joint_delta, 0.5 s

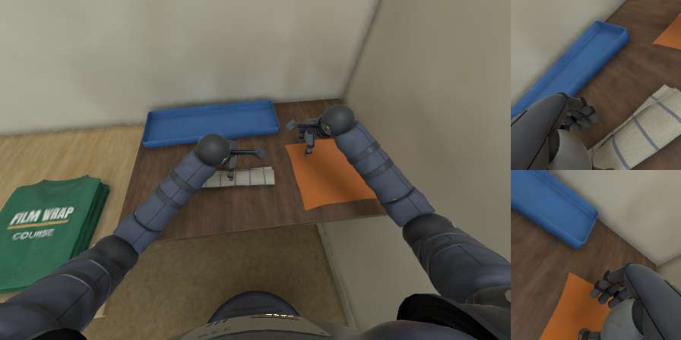R joints 34 31 -30 103 24 -84 34, 590 -211 92, 0 1 -100, 100 -2 0, 42, tips 15 18 124, 21 75 126, 4 75 126, -13 76 121, -28 78 110. L joints 34 13 -45 104 9 -90 42, 541 34 69, 0 0 -100, -99 11 0, 66, tips 15 -6 124, 21 -87 125, 4 -87 125, -13 -87 121, -27 -90 109. Torso joints 763. Base. Head -5 53. Camera 124 -6 605, 60 -5 -80, -8 -100 0

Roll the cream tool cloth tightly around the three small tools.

R500500500501499499501500t500500500i500500500m500500500r500500500l500500500 L495494492496491507504502t500502500i500499500m500498500r500498500l500499499 B500500500
